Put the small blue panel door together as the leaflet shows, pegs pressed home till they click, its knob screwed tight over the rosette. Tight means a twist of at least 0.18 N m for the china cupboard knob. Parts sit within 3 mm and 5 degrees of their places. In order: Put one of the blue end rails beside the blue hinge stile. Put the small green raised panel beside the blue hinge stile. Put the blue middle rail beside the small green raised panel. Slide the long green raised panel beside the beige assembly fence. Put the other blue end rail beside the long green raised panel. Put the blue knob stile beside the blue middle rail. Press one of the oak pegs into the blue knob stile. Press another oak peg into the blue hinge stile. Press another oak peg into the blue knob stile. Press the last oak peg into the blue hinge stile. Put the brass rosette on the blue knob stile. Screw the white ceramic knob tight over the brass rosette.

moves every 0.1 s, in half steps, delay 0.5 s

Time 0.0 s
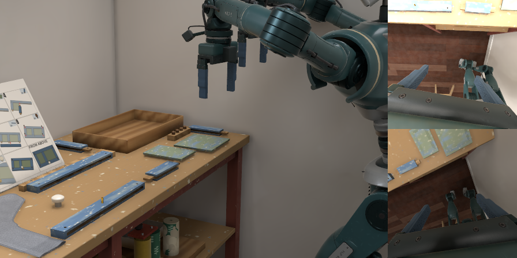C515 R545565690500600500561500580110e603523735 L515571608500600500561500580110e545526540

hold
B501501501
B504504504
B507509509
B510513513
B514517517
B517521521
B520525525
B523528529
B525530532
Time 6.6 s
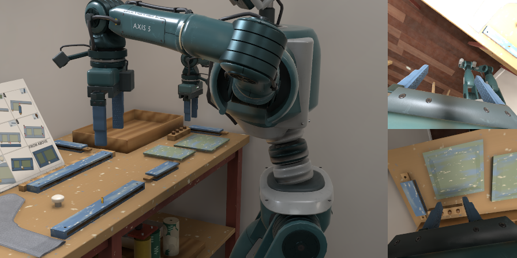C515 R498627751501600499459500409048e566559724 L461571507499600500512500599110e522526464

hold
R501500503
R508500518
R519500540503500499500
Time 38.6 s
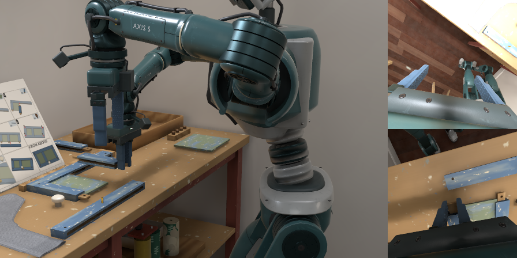C515 R452632634500600501456500410021e483555699 L461571507499600500512500599110e522526464

R500550500498500495500
R498540495
R497528492
R495514490
R495504490
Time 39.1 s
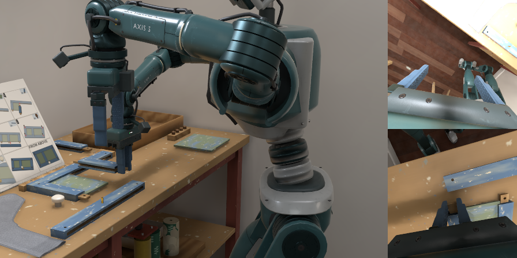C515 R452636634502600500455501411021e483558698 L461571507499600500512500599110e522526464

R495502492
R496502494
hold
R501502498
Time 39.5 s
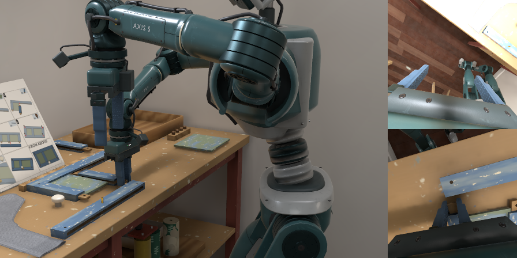C515 R451644634504600499455501411021e482563696 L461571507499600500512500599110e522526464

hold
hold
hold
R498502499
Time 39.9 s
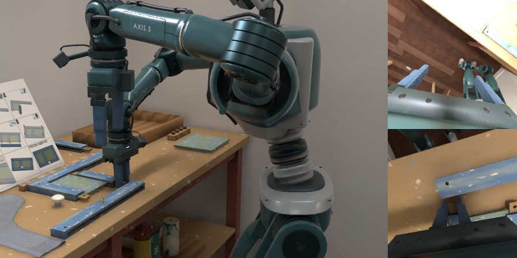C515 R450645632504600499455501411021e481563694 L461571507499600500512500599110e522526464

R490502503
R482502508
R478502513
R475502514
R479502511
R484502509
hold
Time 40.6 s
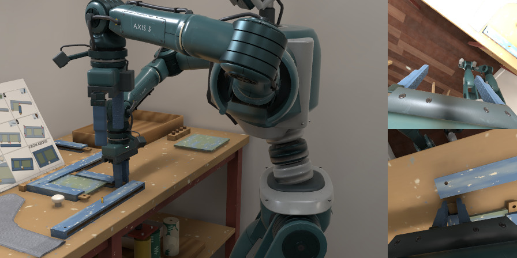C515 R450645632504600499455501411021e481563694 L461571507499600500512500599110e522526464

hold
R497502501
hold
R500500500500500500500
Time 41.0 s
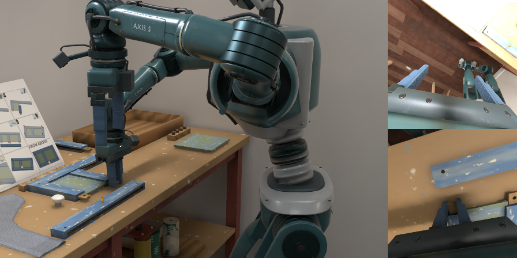C515 R445645634504600499455501411021e481563694 L461571507499600500512500599110e522526464

hold
hold
hold
R500500500500500500512
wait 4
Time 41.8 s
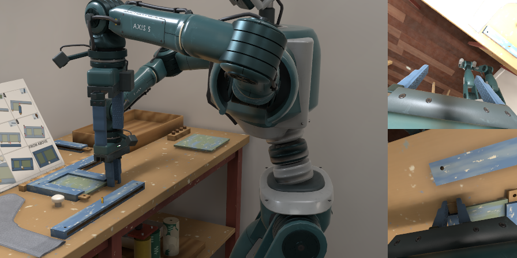C515 R444645635505600499455501411021e480563694 L461571507499600500512500599110e522526464

R500494500
R499488502
R502470501
R505454498
R506452496
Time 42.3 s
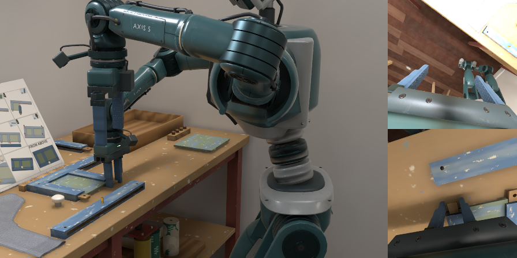C515 R444645635505600499455501411033e480563694 L461571507499600500512500599110e522526464

R506458496
R505470498
R503480499
R502490501
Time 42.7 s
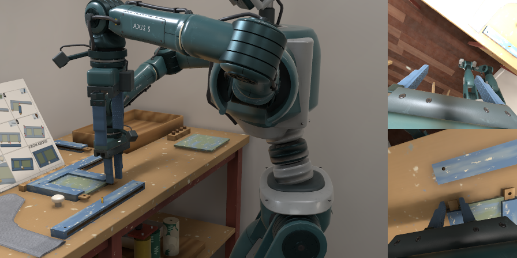C515 R444640635505600498455501411033e481562695 L461571507499600500512500599110e522526464

hold
hold
R505480510500494500540
R516460525499488502540
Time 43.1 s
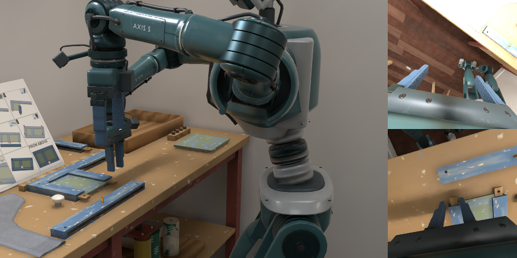C515 R445632634505600498455501411033e481558696 L461571507499600500512500599110e522526464

R535466559499472502540
R555486592499458502540
R561496607499452502540
R561500607499450502538e598490574
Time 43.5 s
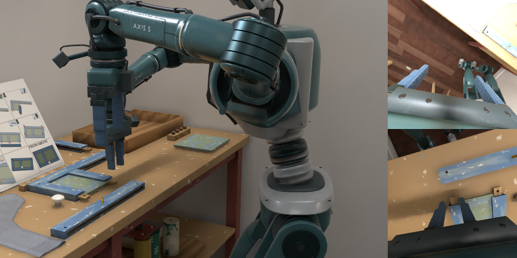C515 R446631634505600499456501410034e481557696 L461571507499600500512500599110e522526464

R562502605500450500500e607492567
R563500608500450500500e615498557
R563500608500450500500e623500548
R564500606499450502500
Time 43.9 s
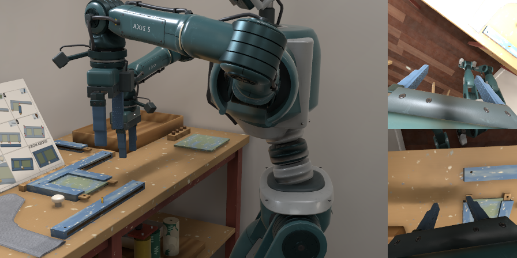C515 R455625649503600499478499402069e492554708 L461571507500600500512500599110e522526464

R562502605501448503500
R563502608502448501500
R563500608502450501500
R561500607500450500500
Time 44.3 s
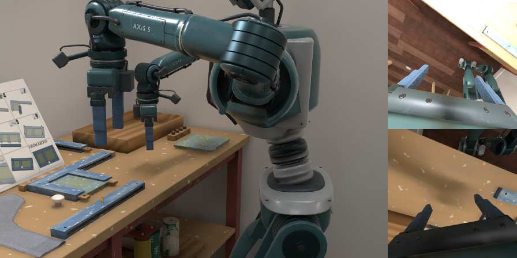C515 R468625672503600499516498401103e516552723 L461571507500600500512500599110e522526464

R561500607500450500500e602508481
R561500607502450501500e592512478
R562504605502452501500e582506476
R561506603502456501500e562502477
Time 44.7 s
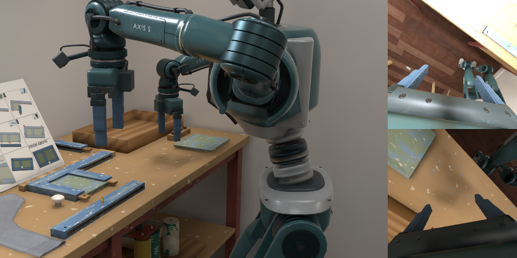C515 R483625696501600499551499414103e544553728 L461571507499600500512500599110e522526464

R552512589502468501500e546502481
R540518569500480500500
R526516544
R516510525503496499500
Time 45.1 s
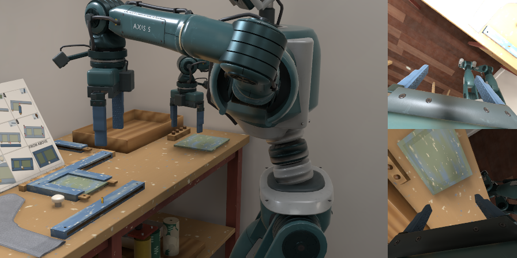C515 R496625719501600500579499438103e567555724 L461571507499600500512500599110e522526464

R506504511
R501502503500500500500
hold
R500500500
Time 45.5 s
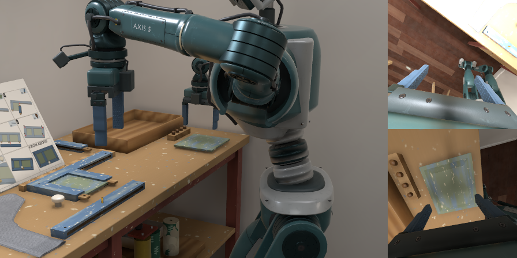C515 R507628736500600499590500456103e577555720 L461571507499600500512500599110e522526464

R500502500
R500518500
R500536500
R500548500
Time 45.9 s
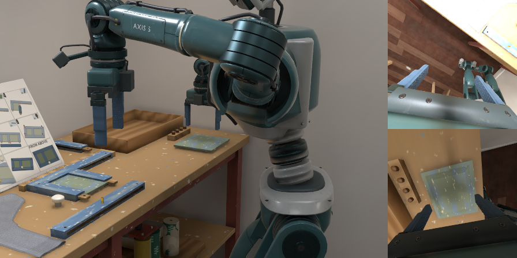C515 R508629738500600500590500457103e578555720 L461571507499600500512500599110e522526464

R500552500e483506506
R500542500
R500524500
R497510497
R491510490
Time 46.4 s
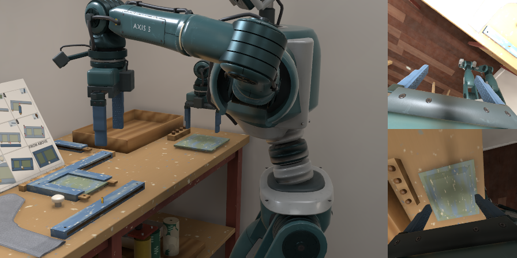C515 R508633738500600500590499457103e577554721 L461571507499600500512500599110e522526464

R475510469
R461510446
R452510436
R452510436499502502500
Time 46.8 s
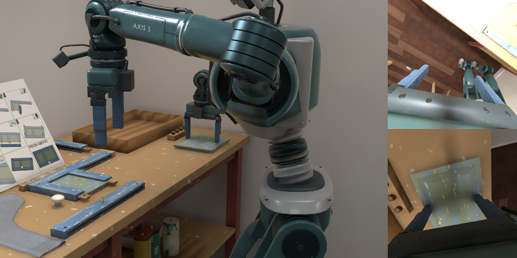C515 R508641738501600500590499457103e574555722 L461571507499600500512500599110e522526464

R452510436
R452508434
R452508434
R452508436
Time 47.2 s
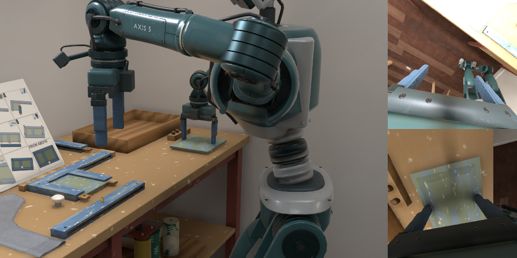C515 R504641733501600500590499457103e570555723 L461571507499600500512500599110e522526464

R451508438
R452508441
R456508447499502502500
R460508454
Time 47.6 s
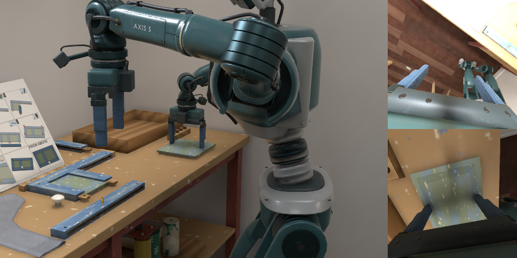C515 R493641720501600500590499456103e560554726 L461571507499600500512500599110e522526464

R460508459
R460508459
R460508459e442496495
R460508459
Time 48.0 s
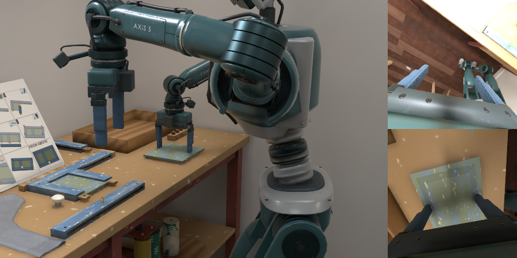C515 R483641707501600500590499456103e547554728 L461571507499600500512500599110e522526464

R459508461
R459508461
R460508459
R460508459
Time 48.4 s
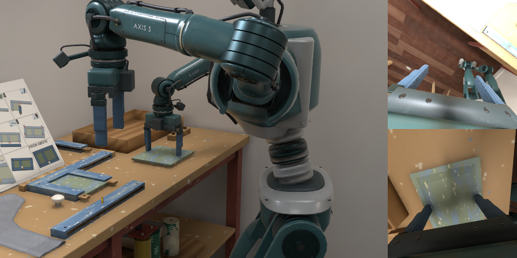C515 R475641698501600500590499456104e535554727 L461571507499600500512500599110e522526464

R461508461
R461508461
R460508459
R460508459
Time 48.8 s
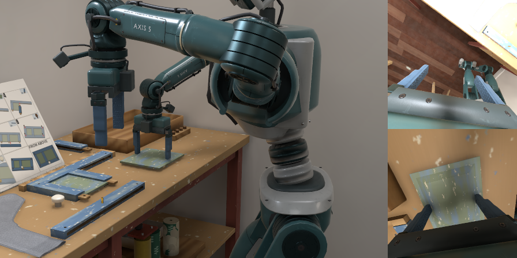C515 R466641690501600500590499455103e523554725 L461571507499600500512500599110e522526464

R460508459e449500472
R459508461
R459508461
R463508462
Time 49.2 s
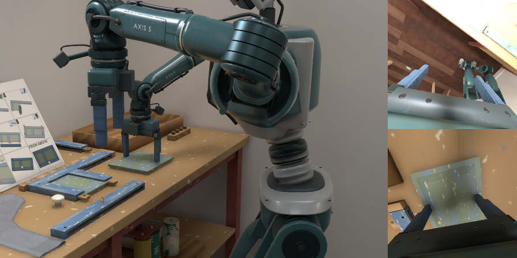C515 R458641682501600500590499456104e513554721 L461571507499600500512500599110e522526464

R467508470
R469508480
R476508489
R485508494
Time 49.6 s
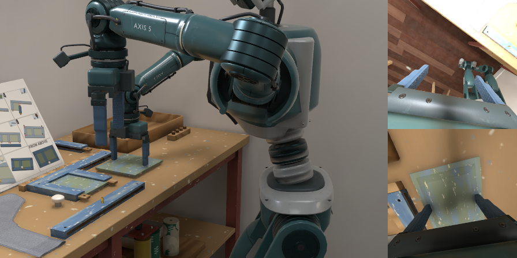C515 R450641674501600500590500456103e502554716 L461571507499600500512500599110e522526464

hold
hold
hold
R494508498
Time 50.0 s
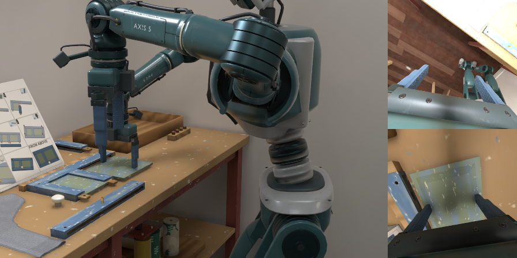C515 R442641668501600500590500456103e495555710 L461571507499600500512500599110e522526464

R489508496500498500500
R482508495
R482508495
R481508495
R481508493
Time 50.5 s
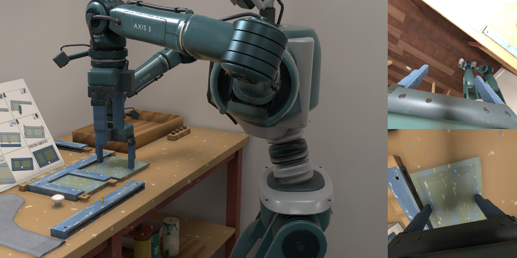C515 R441641667501600500590499456103e494555709 L461571507499600500512500599110e522526464

R487508495
R494504498
R498490499
R502472501
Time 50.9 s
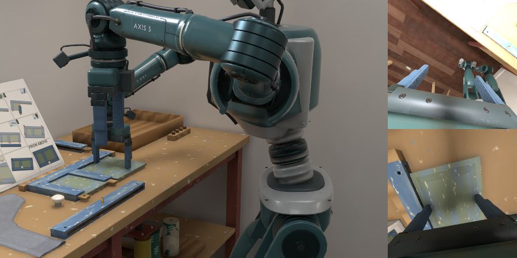C515 R438641666501600500590499457103e491556708 L461571507499600500512500599110e522526464

R506454502
R506448502
R504460501
R504476501500498500500
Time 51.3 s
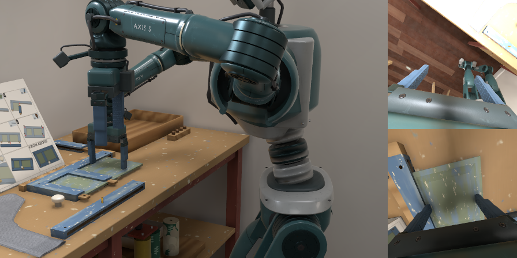C515 R435641665501600500590499457103e490556706 L461571507499600500512500599110e522526464

R503490499
R501498498500500500500
hold
hold
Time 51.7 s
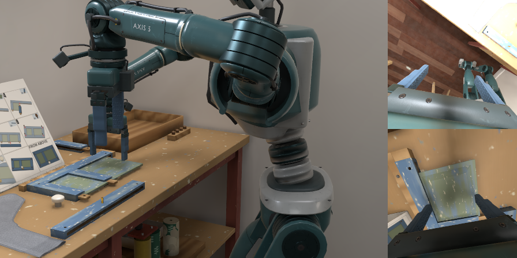C515 R436633666500600500590500456103e492552708 L461571507499600500512500599110e522526464

R489498524503476503460
R476494546506448507460e510492508
R463490569509424510460e515490512
R454490585513406511460e521494517
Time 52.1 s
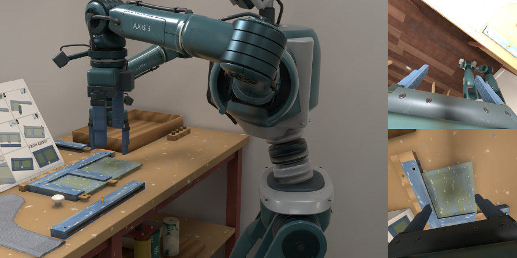C515 R436629666500600500590500457103e493551709 L461571507499600500512500599110e522526464

R452490591515396510460e520500516
R451488593520396510460e517500513
R451490595522398509500e512500509
R450492596526404506500e507504505
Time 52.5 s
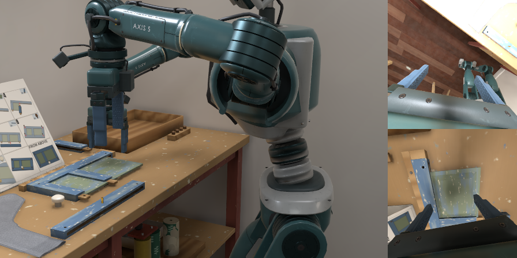C515 R434629670498600502597503475093e494550710 L461571507499600500512500599110e522526464

R455498588520426503500e499504497
R462506575514450503500
R471506553510472502500
R483506532506488500500
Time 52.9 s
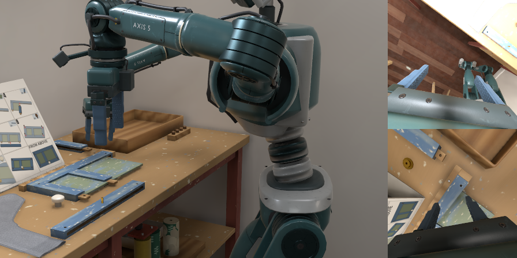C515 R424627690486599507588509547057e497550713 L461571507499600500512500599110e522526464

R492502514502496501500
hold
R500500500
hold
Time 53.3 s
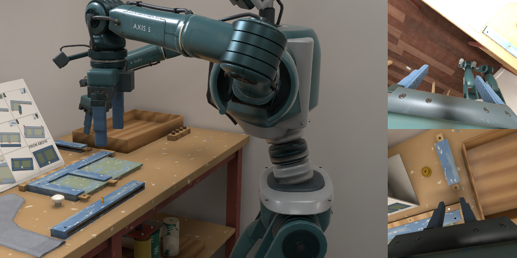C515 R415626709478597511549501587035e497551713 L461571507499600500512500599110e522526464

R500504500
R503520497
R506540496
R505556498
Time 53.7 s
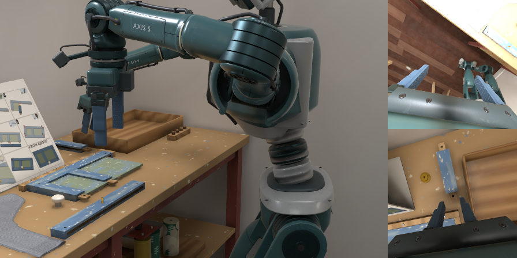C515 R412627713477597512544499590035e496552712 L461571507499600500512500599110e522526464

R503564499
R498554499
R495536502
R495520502
R497514503
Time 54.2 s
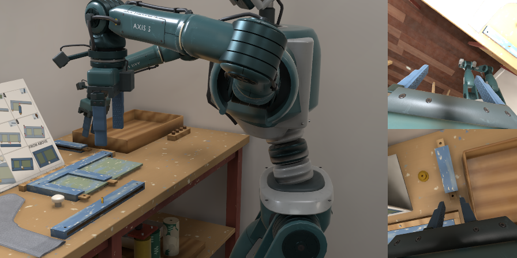C515 R413631713477597512544499590035e496554711 L461571507499600500512500599110e522526464

hold
R500502500
hold
hold
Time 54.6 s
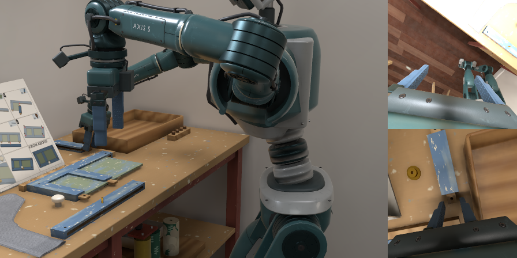C515 R413642713478597512544499590035e494559709 L461571507499600500512500599110e522526464

R500500500500500500465
hold
hold
hold
